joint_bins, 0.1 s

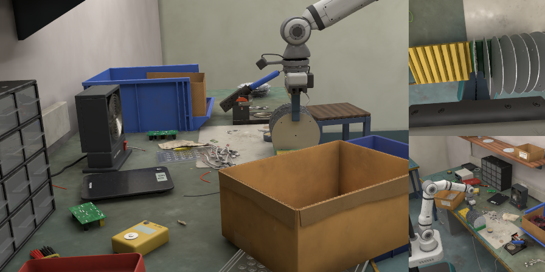R joints -18 11 107 -1 63 1, 495 140 892, 0 -1 -100, 29 -96 1, 1. Torso joints 296. Camera 250 1390 1201, 36 -89 -27, -93 -36 -5

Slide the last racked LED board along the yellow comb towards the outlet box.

128 128 128 128 128 128 0 128
